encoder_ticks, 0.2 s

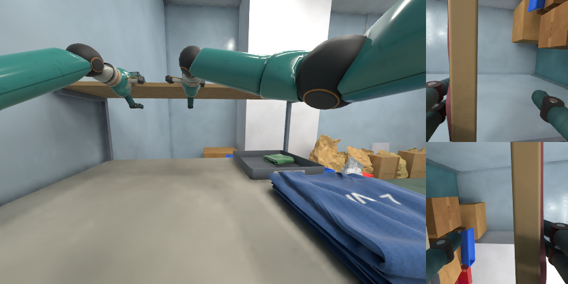R joints 100 18 -41 57 1 -53 58, 821 24 344, 98 9 -18, 18 -2 98, 81, tips 0 -49 146, 12 49 147, -12 50 147. L joints 79 39 -15 73 28 -44 19, 828 226 343, 97 -17 -17, -17 2 -99, 81, tips 0 49 145, 12 -50 146, -12 -50 146. Torso joints 424. Base. Head -6 9. Camera 194 -9 236, 98 -10 -15, -10 -99 0
3182,2256,1583,2695,2061,1443,2707,81,0,-49,146,12,49,147,-12,50,147,2951,2497,1880,2877,2362,1549,2266,81,0,49,145,12,-50,146,-12,-50,146,424,0,0,2048,1982,2146

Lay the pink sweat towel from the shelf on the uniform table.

3171,2262,1584,2728,2057,1422,2709,79,0,-49,146,12,48,147,-12,47,147,2937,2502,1885,2906,2358,1534,2275,79,0,49,145,12,-47,147,-12,-48,147,424,0,0,2048,1982,2146
